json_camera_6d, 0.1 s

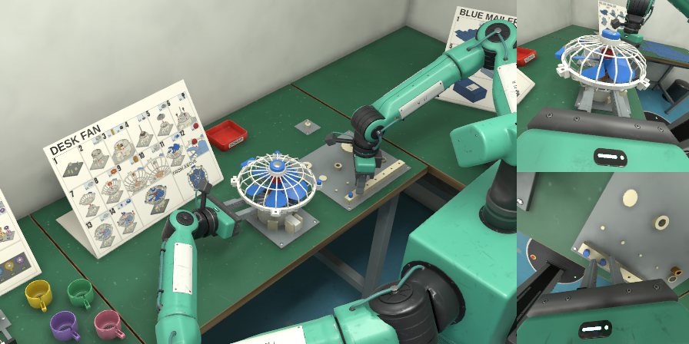R 273 37 1685, -1 76 65, 4 -65 76, 22. L -27 84 1531, 71 -22 66, 67 49 -55, 31. Base. Camera 1168, 1 -76 -65
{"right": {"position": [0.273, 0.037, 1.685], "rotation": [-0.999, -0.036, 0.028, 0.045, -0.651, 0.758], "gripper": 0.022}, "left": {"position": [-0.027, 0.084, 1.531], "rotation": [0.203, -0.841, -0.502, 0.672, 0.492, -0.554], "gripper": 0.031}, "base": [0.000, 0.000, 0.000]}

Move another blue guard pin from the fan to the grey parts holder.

{"right": {"position": [0.273, 0.035, 1.684], "rotation": [-0.999, -0.040, 0.030, 0.049, -0.654, 0.755], "gripper": 0.022}, "left": {"position": [-0.026, 0.084, 1.531], "rotation": [0.207, -0.841, -0.501, 0.672, 0.494, -0.552], "gripper": 0.001}, "base": [0.000, 0.000, 0.000]}
